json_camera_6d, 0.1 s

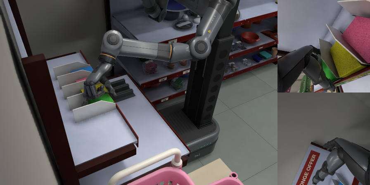R -185 -494 1106, -33 49 -81, -93 -4 35, 96, tips 17 -13 122, 29 106 124, 6 107 125, -18 107 121. L -142 29 952, 23 93 27, 79 -34 51, 71, tips 17 13 121, 29 -106 124, 6 -44 75, -13 -41 66. Camera 898, 0 -76 -65
{"right": {"position": [-0.185, -0.494, 1.106], "rotation": [-0.143, -0.869, -0.474, -0.935, -0.039, 0.353], "gripper": 0.096, "thumb": [0.017, -0.013, 0.122], "index": [0.029, 0.106, 0.124], "middle": [0.006, 0.107, 0.125], "ring": [-0.018, 0.107, 0.121]}, "left": {"position": [-0.142, 0.029, 0.952], "rotation": [-0.571, -0.095, 0.816, 0.788, -0.342, 0.512], "gripper": 0.071, "thumb": [0.017, 0.013, 0.121], "index": [0.029, -0.106, 0.124], "middle": [0.006, -0.044, 0.075], "ring": [-0.013, -0.041, 0.066]}}

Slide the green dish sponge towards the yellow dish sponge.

{"right": {"position": [-0.185, -0.494, 1.106], "rotation": [-0.143, -0.869, -0.474, -0.935, -0.039, 0.353], "gripper": 0.096, "thumb": [0.017, -0.013, 0.122], "index": [0.029, 0.106, 0.124], "middle": [0.006, 0.107, 0.125], "ring": [-0.018, 0.107, 0.121]}, "left": {"position": [-0.142, 0.033, 0.956], "rotation": [-0.571, -0.095, 0.815, 0.788, -0.341, 0.513], "gripper": 0.071, "thumb": [0.017, 0.014, 0.122], "index": [0.029, -0.105, 0.124], "middle": [0.006, -0.044, 0.075], "ring": [-0.013, -0.041, 0.066]}}
